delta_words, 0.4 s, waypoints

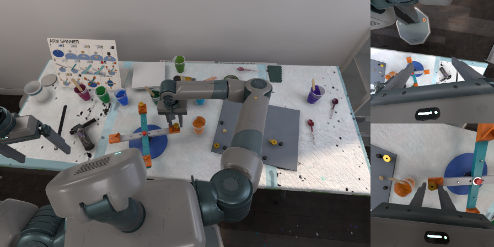R -114 969 576, 0 100 -1, -100 0 6, 40. L -473 614 277, 0 100 0, -98 0 -18, 128. Base. Camera 1098, -6 86 51, 100 7 0

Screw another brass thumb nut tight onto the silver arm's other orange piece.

R right 12 up 28 near 2 tipaway 0 L right 0 tipaway 0 B500500500
